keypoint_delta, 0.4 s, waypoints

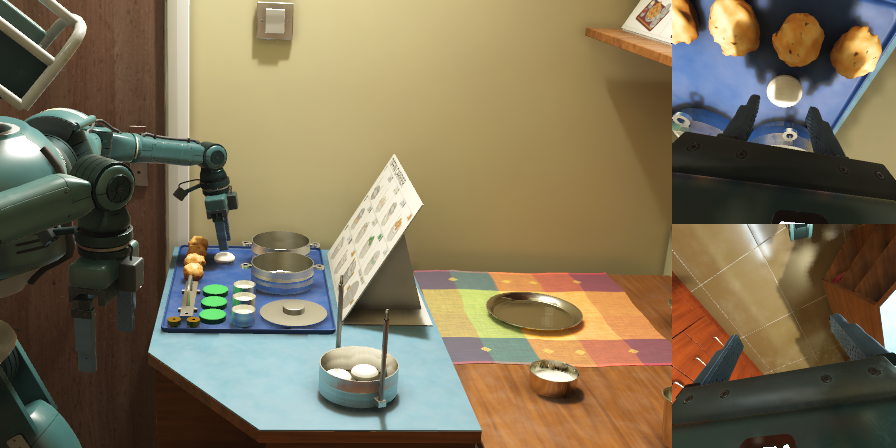R -265 522 1093, 1 100 1, 18 -1 98, 110. L -229 737 2117, 17 99 1, -2 0 100, 59. Base. Camera 797, 1 31 95, 100 -5 0

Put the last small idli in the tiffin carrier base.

R500500500 L500539500500500500500500500 B500500500
